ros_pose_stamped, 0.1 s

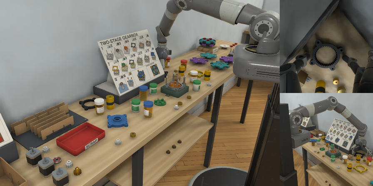R 599 -376 23, 0 0 -100, 35 -94 0, 104, tips 0 -65 176, 30 124 157, 0 63 178, -30 123 159. Base. Camera 221 1211 647, 28 -85 -44, -95 -32 1
pose: {position: {x: 0.5993, y: -0.3764, z: 0.0231}, orientation: {x: 0.984, y: 0.178, z: 0.001, w: 0.000}}
gripper: {position: 0.1038}
thumb: {thumb_x: 0.0000, thumb_y: -0.0646, thumb_z: 0.1757}
index: {index_x: 0.0303, index_y: 0.1243, index_z: 0.1570}
middle: {middle_x: 0.0000, middle_y: 0.0625, middle_z: 0.1781}
ring: {ring_x: -0.0303, ring_y: 0.1229, ring_z: 0.1587}
base: {forward: 0.0000, left: 0.0000, turn_left: 0.000}

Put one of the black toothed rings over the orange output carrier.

pose: {position: {x: 0.5992, y: -0.3766, z: 0.0231}, orientation: {x: 0.984, y: 0.178, z: 0.001, w: 0.000}}
gripper: {position: 0.0940}
thumb: {thumb_x: 0.0000, thumb_y: -0.0596, thumb_z: 0.1757}
index: {index_x: 0.0303, index_y: 0.1251, index_z: 0.1568}
middle: {middle_x: 0.0000, middle_y: 0.0575, middle_z: 0.1781}
ring: {ring_x: -0.0303, ring_y: 0.1251, ring_z: 0.1565}
